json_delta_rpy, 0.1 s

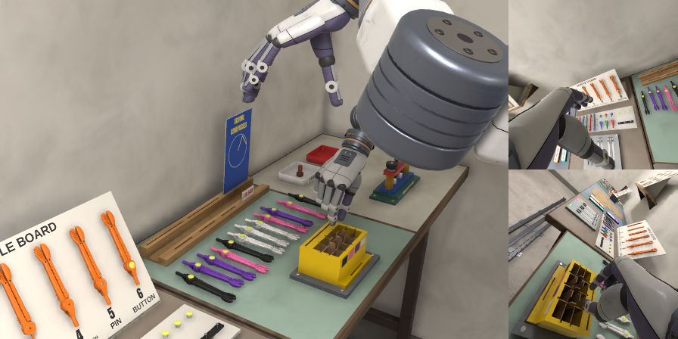R 445 -261 109, 8 8 -99, 45 89 11, 9, tips 15 30 124, 15 64 126, 7 43 74, -10 40 66, -22 39 59. L 521 20 433, 0 0 -100, -100 0 0, 96, tips 15 12 123, 21 -106 124, 4 -106 125, -13 -107 122, -28 -104 102. Base. Camera 444 787 643, 15 -91 -39, -98 -18 4

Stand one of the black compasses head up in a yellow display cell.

{"right": {"position": {"x": 21.3, "y": 10.2, "z": -2.5}, "rotation": {"roll": -0.8, "pitch": -0.4, "yaw": 0.3}}}
